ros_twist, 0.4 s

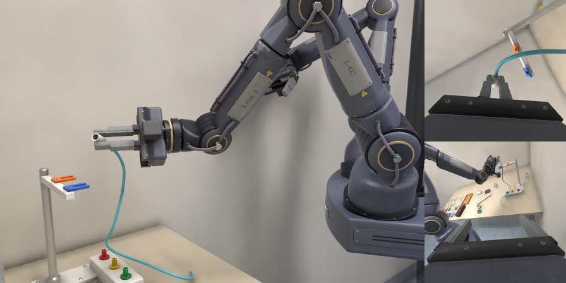R 353 -78 375, 20 86 -47, 87 -37 -32, 110. L 600 426 332, 85 52 0, -28 46 -84, 15. Camera 180 1095 471, 28 -94 -19, -96 -28 -1

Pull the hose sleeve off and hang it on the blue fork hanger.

right_twist: {linear: {x: 0.000, y: 0.000, z: 0.000}, angular: {x: 0.00, y: 0.00, z: 0.00}}
right_gripper: {position: 0.110}
left_twist: {linear: {x: -0.006, y: 0.022, z: 0.000}, angular: {x: 0.65, y: 0.25, z: 0.20}}
left_gripper: {position: 0.000}
